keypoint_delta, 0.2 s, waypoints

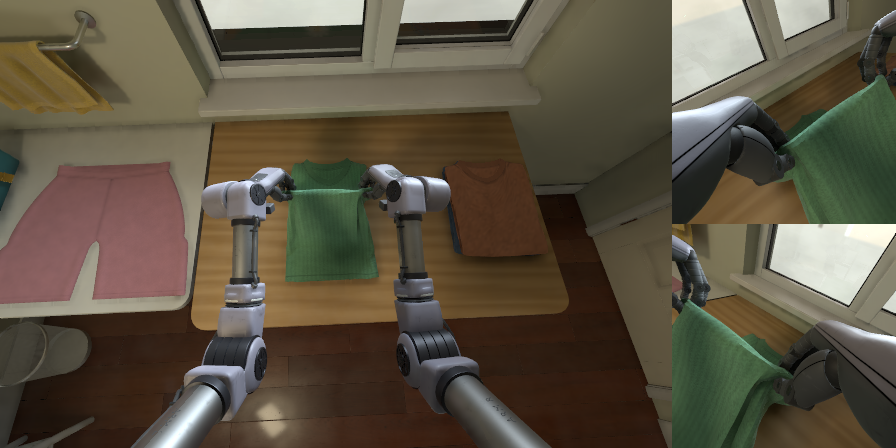R 82 731 377, -34 94 -2, -32 -10 94, 1, tips 16 44 122, 22 60 126, 5 60 126, -12 58 120, -29 54 109. L -128 731 370, 34 94 0, -26 10 -96, 2, tips 16 -43 123, 22 -60 126, 5 -60 126, -12 -57 120, -29 -53 109. Base. Camera 921, 0 93 36, 100 0 0

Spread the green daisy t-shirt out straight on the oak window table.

R503478501494497502497498494t503525487i498478491m500489495r500498499l500501500 L498478500506497504503498496t503472486i498522491m500512495r500502499l500501500 B500500500
